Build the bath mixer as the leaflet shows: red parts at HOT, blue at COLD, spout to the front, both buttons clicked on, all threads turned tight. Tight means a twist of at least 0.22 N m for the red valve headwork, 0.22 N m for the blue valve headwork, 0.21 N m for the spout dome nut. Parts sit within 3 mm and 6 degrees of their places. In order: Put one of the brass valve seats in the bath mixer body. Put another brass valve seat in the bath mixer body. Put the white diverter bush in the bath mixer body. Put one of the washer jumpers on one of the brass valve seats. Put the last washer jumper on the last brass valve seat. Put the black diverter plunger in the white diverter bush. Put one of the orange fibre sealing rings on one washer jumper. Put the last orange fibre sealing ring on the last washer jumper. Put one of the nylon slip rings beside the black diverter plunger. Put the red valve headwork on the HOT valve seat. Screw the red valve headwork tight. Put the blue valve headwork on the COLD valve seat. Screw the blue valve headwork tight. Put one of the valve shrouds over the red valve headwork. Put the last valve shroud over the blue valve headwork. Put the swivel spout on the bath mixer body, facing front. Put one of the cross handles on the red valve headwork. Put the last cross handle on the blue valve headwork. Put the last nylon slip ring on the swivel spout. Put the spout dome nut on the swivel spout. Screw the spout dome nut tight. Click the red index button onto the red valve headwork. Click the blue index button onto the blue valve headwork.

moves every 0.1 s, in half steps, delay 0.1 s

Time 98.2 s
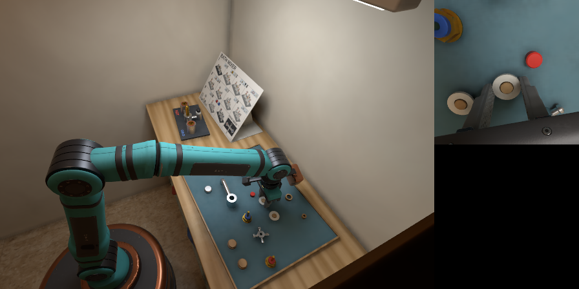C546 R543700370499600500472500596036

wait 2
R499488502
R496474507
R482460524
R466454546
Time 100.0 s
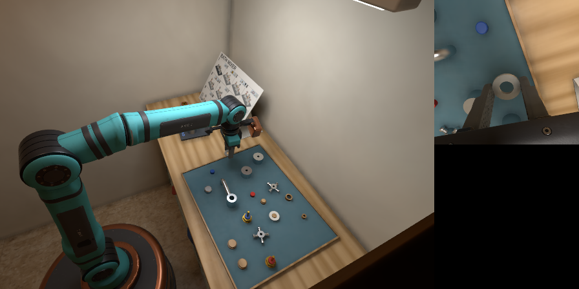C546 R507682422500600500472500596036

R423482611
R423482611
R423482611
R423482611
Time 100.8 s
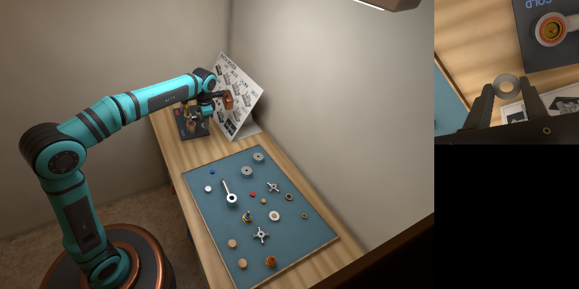C546 R481676460500600500472500596036

R424484609
R425482607
R429486600
R435490591
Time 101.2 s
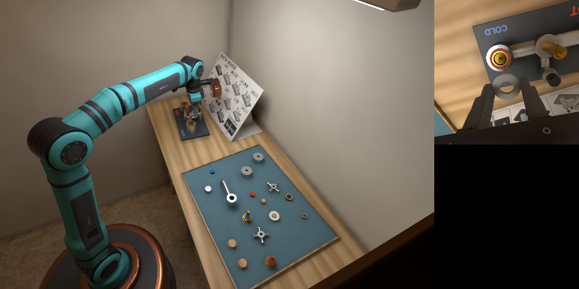C546 R468673478500600500472500596036

R446494578
R457500562
R471504541
R482508524
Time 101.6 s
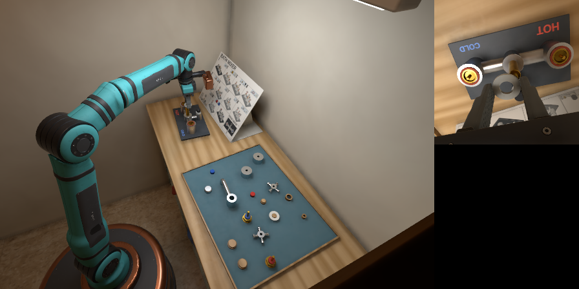C546 R460672490500600500471500596036

hold
hold
hold
hold
R498508499
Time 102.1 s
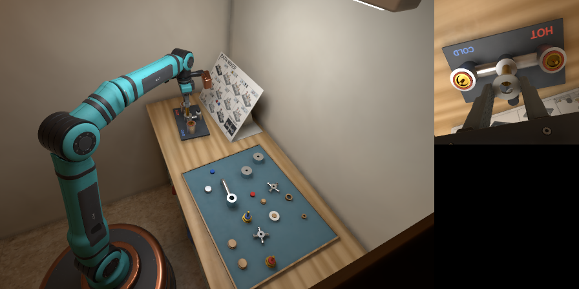C546 R459673491499600500472500596036

R498516499
R498522499
R498520501
R498516501
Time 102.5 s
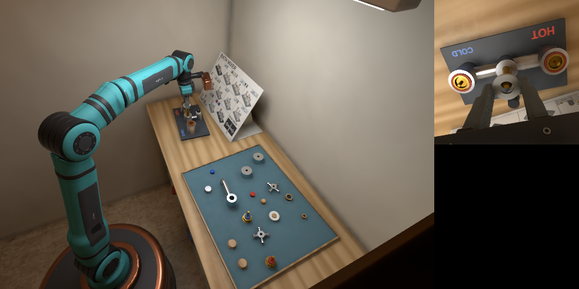C546 R459676491499600500472500596036

R498512499
hold
hold
hold
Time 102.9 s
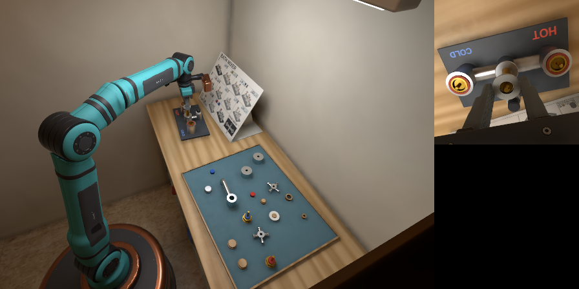C546 R459677491499600500472500596036

hold
R498512501
R498524501
R498540501
R498548499
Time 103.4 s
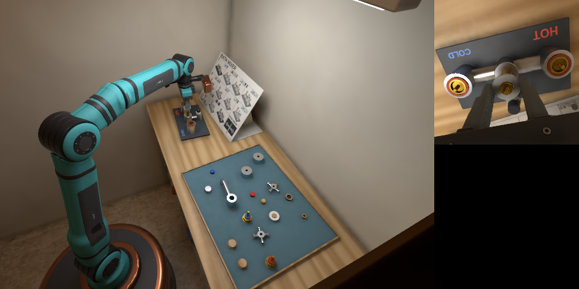C546 R459680491499600500472500596036

R498550499
R498544499
R498532499
R498522499501500498512
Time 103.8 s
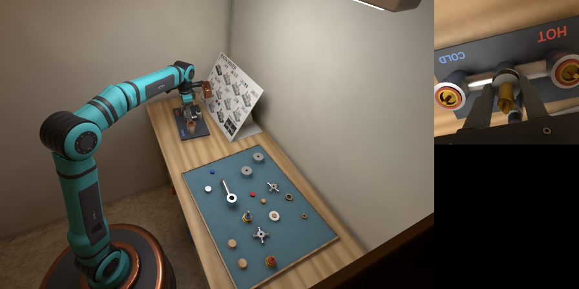C546 R459688491499600500472500596036

hold
hold
hold
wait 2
R498488499500496500500
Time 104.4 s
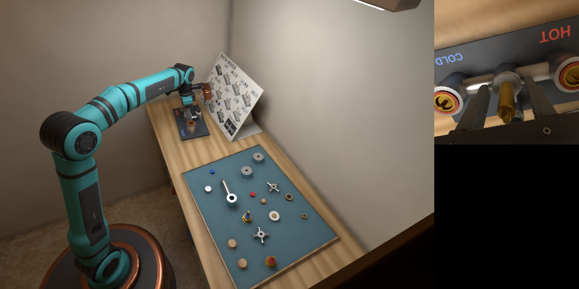C546 R459689491500600500472500596048

R498472499500492500500
R498444499500486500500
R501420496500480500500
R506400483500476500500
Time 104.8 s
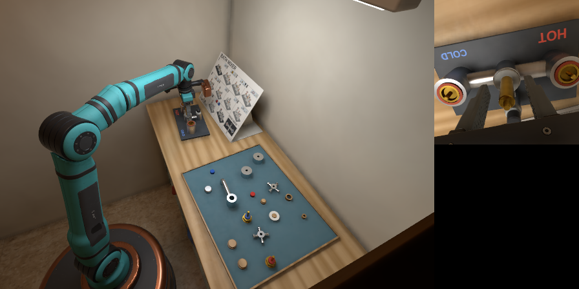C546 R459681491500600500465500594048

R515396467500474500496
R528426434500474500500
R542466405500474500497
R551496385500474500500
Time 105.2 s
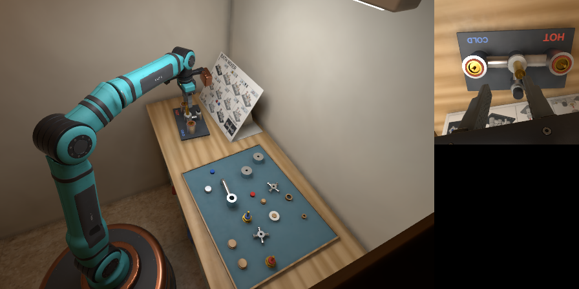C546 R464668482500600500450500587041

R553510378500474500500
R555510378498474499500
R554512377498474499500
R556510377498474499500
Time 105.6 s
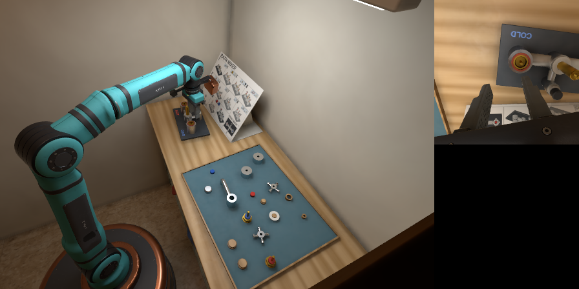C546 R474669460500600500437500578041

R555510377500474500500
R554510377498474499500
R554510378499474499500
R554512377499474499500
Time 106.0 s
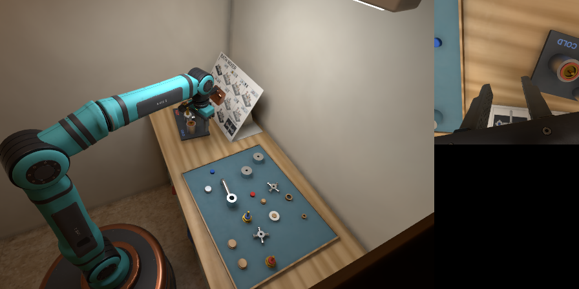C546 R483671439500600501426499567041

R554512378499474499500
R555512379499474498500
R556510379499474498500
R557510379499476498500
